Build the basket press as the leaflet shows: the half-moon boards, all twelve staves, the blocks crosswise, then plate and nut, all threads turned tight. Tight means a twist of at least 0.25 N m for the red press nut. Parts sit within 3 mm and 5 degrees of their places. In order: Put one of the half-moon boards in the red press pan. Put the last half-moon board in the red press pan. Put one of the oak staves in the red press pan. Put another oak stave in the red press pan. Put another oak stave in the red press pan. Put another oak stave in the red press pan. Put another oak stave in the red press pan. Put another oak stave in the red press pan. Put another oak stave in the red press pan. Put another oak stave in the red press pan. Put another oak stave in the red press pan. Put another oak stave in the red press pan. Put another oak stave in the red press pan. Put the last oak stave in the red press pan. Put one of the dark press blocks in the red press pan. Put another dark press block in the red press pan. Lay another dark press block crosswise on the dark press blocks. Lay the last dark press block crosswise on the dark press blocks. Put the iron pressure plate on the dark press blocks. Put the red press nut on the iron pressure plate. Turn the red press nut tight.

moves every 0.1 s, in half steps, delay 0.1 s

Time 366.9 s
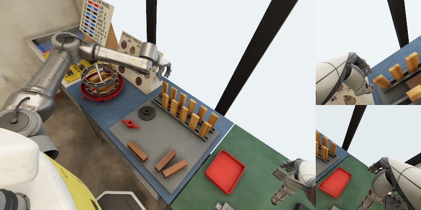C551 R593621276500600500572500570104t509490633i525612635m507613635r489613631e569575171 L513651427500600500431500428035t514475635i526424636m507424636r489457571e407591398

hold
hold
hold
hold
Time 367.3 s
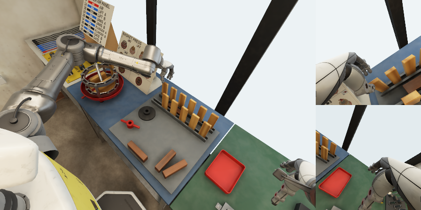C551 R593621276500600500572500570104t509490633i525612635m507613635r489613631e569575171 L517653425501600500431501428035t514475635i526424636m507424636r489457571e410592398

hold
L496498502
hold
hold
hold
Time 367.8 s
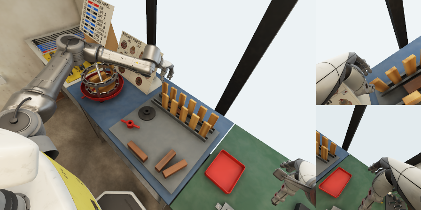C551 R593621276500600500572500570104t509490633i525612635m507613635r489613631e569575171 L517653425501600500431501428035t514475635i526424636m507424636r489457571e410592398

L496518498500500502500t501495500i500505500m500504500
L494536496t501494500i500507500m500506500
L494542496498498502500t501494500i500507500m500506500
L496536498t501495500i500507500m500506500
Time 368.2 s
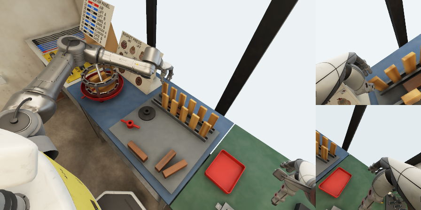C551 R593621276500600500572500570104t509490633i525612635m507613635r489613631e569575171 L517656425500600500431500428027t515471635i526429636m507427636r489457571e410594398

L498520498t501495500i500507500m500506500
Lt501495500i500507500m500506500
L498498498t501495500i500507500m500506500
Lt501495500i500507500m500506500
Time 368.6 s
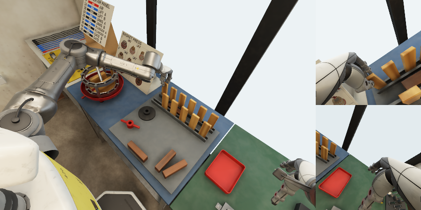C551 R593621276500600500572500570104t509490633i525612635m507613635r489613631e569575171 L517661425499600499431499427012t516464635i526437636m507435636r489457571e410597398

Lt500500499i500502499m500506500
Lt501494498i499505498m500502499
Lt502486496i498507497m499504497r500499498
Lt502479494i498509497m499506496r500500497
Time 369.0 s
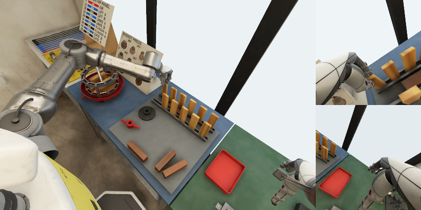C551 R593621276500600500572500570104t509490633i525612635m507613635r489613631e569575171 L517661425499600499431499427009t516465635i526440636m507440636r489457571e410597398

Lt502480493i498510496m499507496r500500497
Lt502481494i497511496r500500497
L498494498t502481494r500500497
L498472498t502482494r500500497
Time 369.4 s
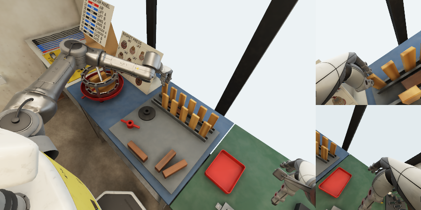C551 R593621276500600500572500570104t509490633i525612635m507613635r489613631e569575171 L517661425499600499431499427007t516463635i526440636m506439635r489456568e410597398

L494444500t502482494r500499497
L480420505500498500500t502482494r500499497e488456499
L463406514500494500500t502482494r500499497e474448498
L439414524500492500500t501482494r500499497e452450495
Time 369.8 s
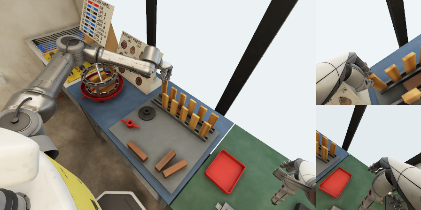C551 R593621276500600500572500570104t509490633i525612635m507613635r489613631e569575171 L515652426499600500432499427007t516463635i525440636m506439635r489455564e408591398

L420434533500488500500t501482494
L408448540500486500500t501482494r500499499
L404452542500486500500t501482494r500499499
L402458542500486500500t501482494
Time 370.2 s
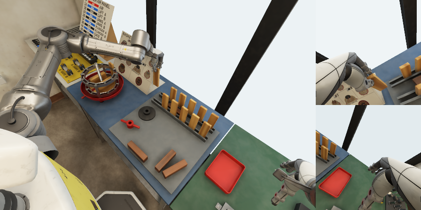C551 R593621276500600500572500570104t509490633i525612635m507613635r489613631e569575171 L500637432500600500438500422007t516463635i525440636m506439635r489454561e395582396

L402462542500486500500t501482494
L402464540500486500500t501482494e439476480
L402464542500484500500t501482494e442474478
L402464542500484500500t501482494
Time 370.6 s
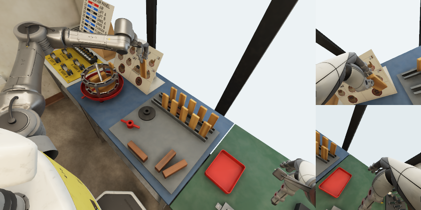C551 R593621276500600500572500570104t509490633i525612635m507613635r489613631e569575171 L483630440500600500445500417007t516463635i525440636m506439635r489454560e380577392

L402466542500484500500t501482494
L400466542500486502500t501482494
L400466540500486502500t500482494
L402464540500486500500t500482494
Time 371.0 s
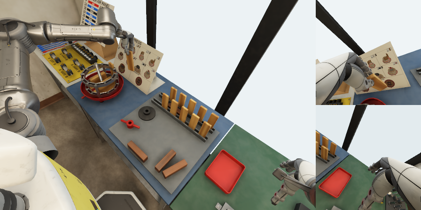C551 R593621276500600500572500570104t509490633i525612635m507613635r489613631e569575171 L460622450500600500456500410007t516463635i525440636m506439635r489454560e367573386

L402466540500484500500t500482494
L402474540500484500500t500482494
L402484542500484500500t500482494
L400496542502486500500t500482494
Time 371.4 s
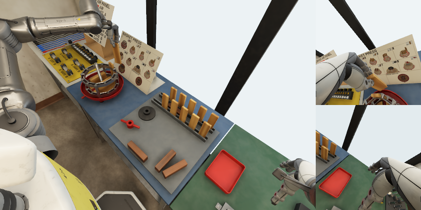C551 R593621276500600500572500570104t509490633i525612635m507613635r489613631e569575171 L442616458501600500465500406007t516463635i525440636m506439635r489454560e358571381

L402504540502486502500t500482494
L418508533500488502500t500482494
L439508526500490500500t500482494
L467504512t500482494
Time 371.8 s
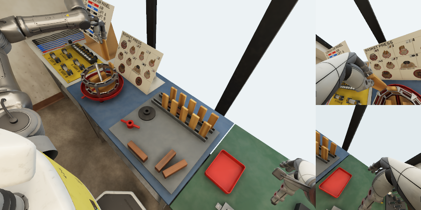C551 R593621276500600500572500570104t509490633i525612635m507613635r489613631e569575171 L420616468501600500475500403007t516463635i525440636m506439635r489454560e352570377

Lt499482494
Lt499482494
L500498496t499482494
L500502498t499482494
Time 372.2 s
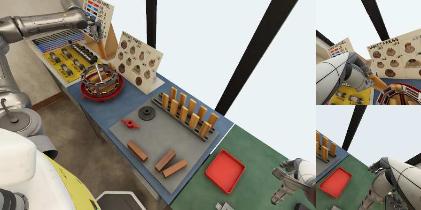C551 R593621276500600500572500570104t509490633i525612635m507613635r489613631e569575171 L415617470501600500478500403007t516463635i525440636m506439635r489454560e351570376

L500524500498498500500t499482494
L500546500494498498500t499482493
L498554500t499482493
L500550498t499482493
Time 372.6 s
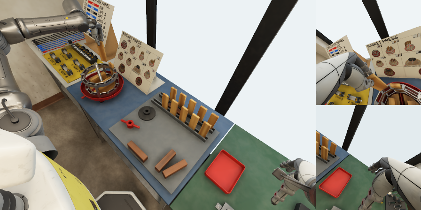C551 R593621276500600500572500570104t509490633i525612635m507613635r489613631e569575171 L415622470501600498478498402007t516463635i525440636m506439635r489454560e352571377

L500558496t499482494m500506497
L498568496t499482494e506508508
L498578498t498482494
L500578498t498482494
